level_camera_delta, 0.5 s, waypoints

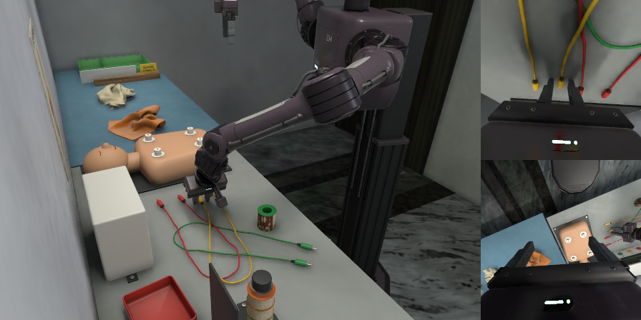R -38 232 1258, 0 100 0, 17 0 -98, 110. L -113 629 888, -21 86 46, -91 0 -42, 28. Base. Camera 1448, 0 49 87, 100 -1 0

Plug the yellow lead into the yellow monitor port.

R500500500500500500500 L497496499500499500472 B500500500
